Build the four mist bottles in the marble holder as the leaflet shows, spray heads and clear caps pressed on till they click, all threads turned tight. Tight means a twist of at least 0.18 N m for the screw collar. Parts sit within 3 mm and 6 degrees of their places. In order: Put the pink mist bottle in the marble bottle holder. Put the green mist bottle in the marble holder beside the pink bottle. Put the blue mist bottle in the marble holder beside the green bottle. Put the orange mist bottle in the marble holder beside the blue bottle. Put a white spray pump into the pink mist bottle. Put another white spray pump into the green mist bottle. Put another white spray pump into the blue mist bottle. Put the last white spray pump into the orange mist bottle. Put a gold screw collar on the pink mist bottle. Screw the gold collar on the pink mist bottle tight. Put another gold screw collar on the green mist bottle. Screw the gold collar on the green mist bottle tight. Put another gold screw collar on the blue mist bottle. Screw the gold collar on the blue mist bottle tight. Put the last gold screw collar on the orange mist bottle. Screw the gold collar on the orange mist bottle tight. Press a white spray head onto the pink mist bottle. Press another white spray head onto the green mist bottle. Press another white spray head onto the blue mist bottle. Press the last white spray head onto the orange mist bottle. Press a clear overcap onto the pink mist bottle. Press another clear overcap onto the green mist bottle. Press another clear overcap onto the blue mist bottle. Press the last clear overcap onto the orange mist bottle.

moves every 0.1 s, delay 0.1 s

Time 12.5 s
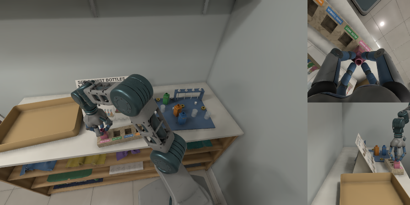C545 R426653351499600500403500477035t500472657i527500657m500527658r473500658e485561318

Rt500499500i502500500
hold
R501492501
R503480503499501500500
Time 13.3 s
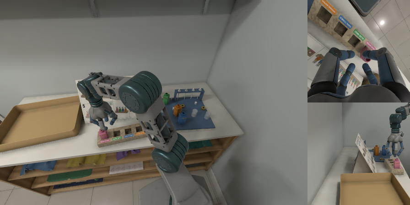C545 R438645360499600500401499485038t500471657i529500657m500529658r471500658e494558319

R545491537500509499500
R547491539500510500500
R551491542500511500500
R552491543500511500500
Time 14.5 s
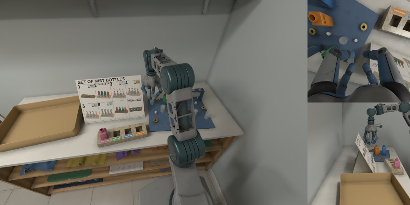C545 R503638412500600500405500531038t500471657i529500657m500529658r471500658e522564343

R544502536500509500500
R543502535500509500500
R536505530501508500500
R527509523501506500500
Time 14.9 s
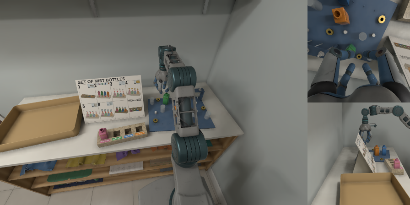C545 R522639426500600499410500543038t500471657i529500657m500529658r471500658e529574355

R516511514501504500500
R507512507
R502509503
R500505501
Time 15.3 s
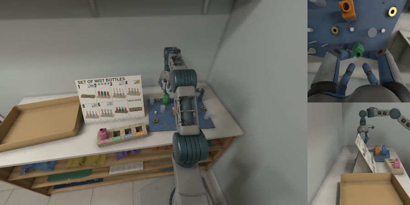C545 R526644430499600500411500546038t500471657i529500657m500529658r471500658e531577358

R500503500
hold
hold
hold
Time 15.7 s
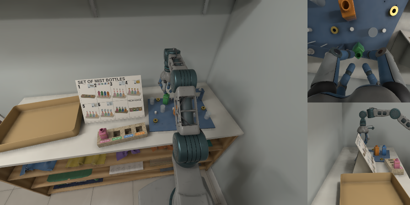C545 R526645430500600500411500546038t500471657i529500657m500529658r471500658e531577358

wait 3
R500507500
R501514500
R501518499
R501517499500499500500
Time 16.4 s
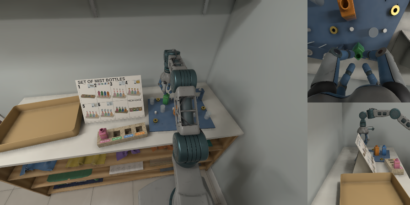C545 R526649430500600500411500546038t500471657i529500657m500529658r471500658e531578359

R500514500
R500511500
R500506500
R500502500
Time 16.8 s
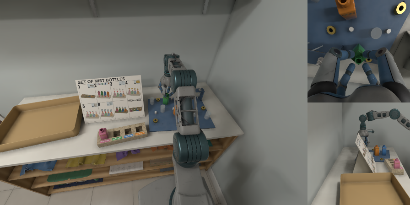C545 R526654430500600500411500546038t500471657i529500657m500529658r471500658e531578359

hold
hold
Rt500506500i495500500m500493499r507500499
Rt500512500i488500500m500487499r513500499
Rt500512500m500487500r513500500
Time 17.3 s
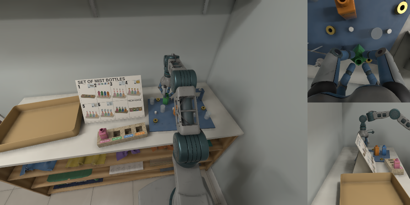C545 R526654430500600500411500546027t500477658i524500657m500523657r477500658e531578359

Rt500503500i494500500m500495500r505500500
Rt500505497i492500496m500491496r508500496
Rt500511493i484500491m500483490r516500490
R500499500t500515491i479500487m500478486r522500486
R499489499500499499500t500515492r522500487
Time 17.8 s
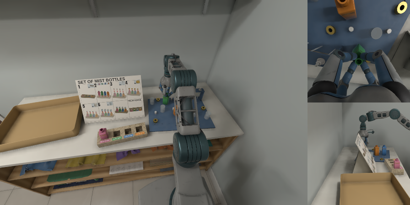C545 R526654430500600500411500546020t500480657i520500657m500519658r481500657e532578359

R497477498500497500500
R489467490500493500500
R482464482500490500500
R471471473500490500500
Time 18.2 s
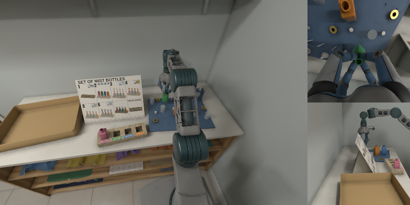C545 R522642426500600501407500537020t500480657i520500657m500520657r481500657e529573354

R465481467499491500500
R460489463499490500500
R457491461499490500500
R455493458499490500500
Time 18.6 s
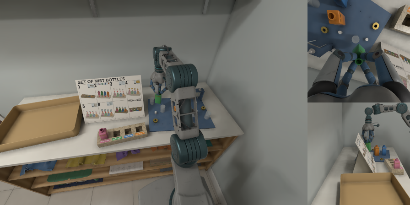C545 R506636411500600500403500524020t500480657i520500657m500520657r481500657e523563342

R453494457499490500500
R453495456500490500500
R453496456500490500500
R453498455499489500500
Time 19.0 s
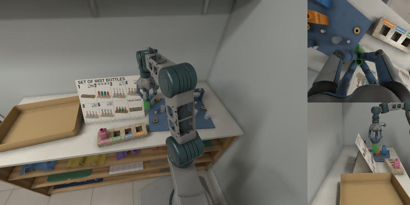C545 R485634393500600501400500509020t500480657i520500657m500520657r481500657e517557329

R452499456499489500500
R453501457499490500500
R455502458499490500500
R458503461499490500500
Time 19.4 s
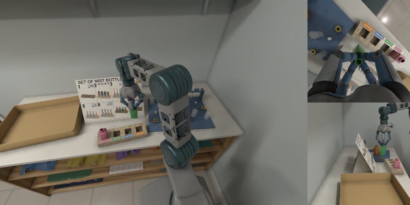C545 R467634377500600500400500495020t500480657i520500657m500520657r481500657e512555322

R460503463499491501500
R462503465499492501500
R465504467500492500500
R473508474500493500500
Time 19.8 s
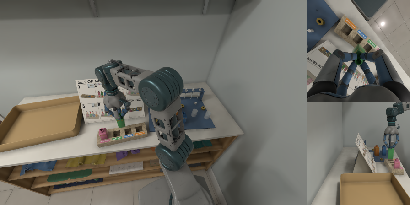C545 R449636360500600500402500481020t500480657i520500657m500520657r481500657e503555316

R481512482500495501500
R491512491
R496510496
R499507499
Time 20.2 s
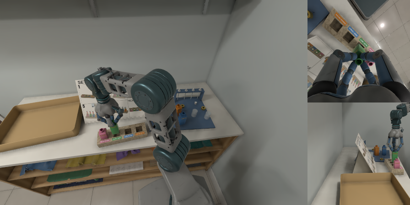C545 R443640355499600500403499477020t500480657i520500657m500520657r481500657e500555315

R500504500
hold
R500501500
hold
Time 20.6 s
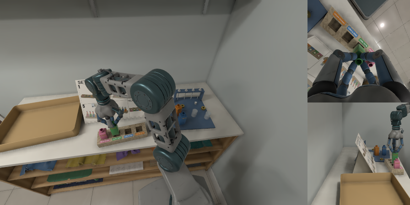C545 R443642355499600500403499477020t500480657i520500657m500520657r481500657e500556315

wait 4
R501501500
R501503500
R501505501
R500505500
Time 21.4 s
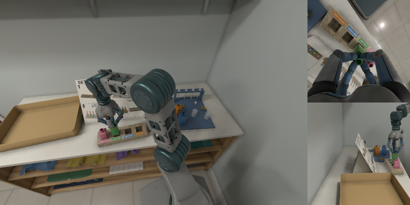C545 R443642355499600500403499477020t500480657i520500657m500520657r481500657e500556315

R500505500
R500505500
R501505500
R501505500
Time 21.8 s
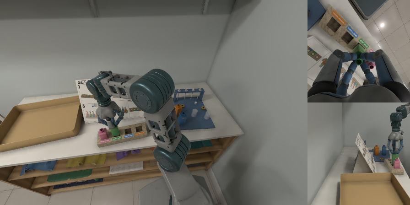C545 R443645355499600500403499477020t500480657i520500657m500520657r481500657e499556316

R500505500
R500505500
R500505500
R500505500
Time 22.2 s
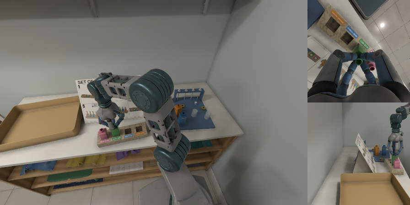C545 R443647355499600500403499477020t500480657i520500657m500520657r481500657e499556316

R500505500
R500505500
R500506500
R500506500
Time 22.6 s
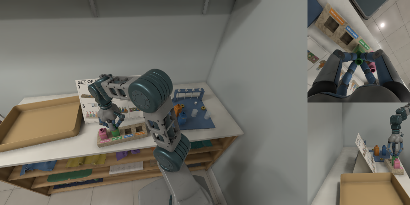C545 R443650355499600500403499477020t500480657i520500657m500520657r481500657e498557317

R500505500
R500505500
R500505500
R500505500
